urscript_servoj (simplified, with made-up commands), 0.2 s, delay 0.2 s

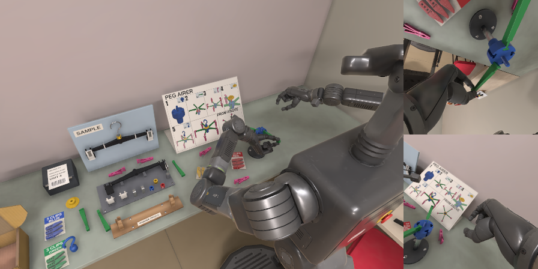R joints 47 79 -58 118 49 -24 42, 485 -285 1043, 37 27 -89, 86 25 44, 11, tips 15 29 124, 15 66 125, 6 44 74, -10 40 66, -22 39 60. L joints 40 6 -50 84 85 -81 127, 355 -166 974, -36 -93 4, 17 -2 98, 0, tips 15 -37 124, 16 -58 126, 6 -45 64, -10 -42 58, -22 -41 52. Torso joints 367. Base. Camera -151 476 1709, 64 -35 -68, -46 -89 1
right: servoj([0.8179, 1.3832, -1.0075, 2.0605, 0.8535, -0.4178, 0.7386])
right: rq_move(226)
right: set_thumb([0.015, 0.029, 0.124])
right: set_index([0.015, 0.066, 0.125])
right: set_middle([0.006, 0.044, 0.074])
right: set_ring([-0.010, 0.040, 0.066])
right: set_little([-0.022, 0.039, 0.060])
left: servoj([0.7022, 0.1035, -0.8697, 1.4615, 1.4848, -1.4123, 2.2243])
left: rq_move(255)
left: set_thumb([0.015, -0.037, 0.124])
left: set_index([0.016, -0.058, 0.126])
left: set_middle([0.006, -0.045, 0.064])
left: set_ring([-0.010, -0.042, 0.058])
left: set_little([-0.022, -0.041, 0.052])
set_torso([0.367])
set_base([0.000, 0.000, 0.0000])

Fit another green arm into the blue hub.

right: servoj([0.8184, 1.3832, -1.0078, 2.0603, 0.8554, -0.4180, 0.7376])
right: set_index([0.015, 0.065, 0.126])
right: set_middle([0.006, 0.043, 0.074])
right: set_ring([-0.010, 0.041, 0.066])
right: set_little([-0.021, 0.039, 0.059])
left: servoj([0.6980, 0.1000, -0.8688, 1.4404, 1.5015, -1.4232, 2.2128])
left: set_thumb([0.016, -0.045, 0.122])
left: set_index([0.018, -0.048, 0.123])
left: set_ring([-0.010, -0.043, 0.057])
left: set_little([-0.021, -0.041, 0.052])
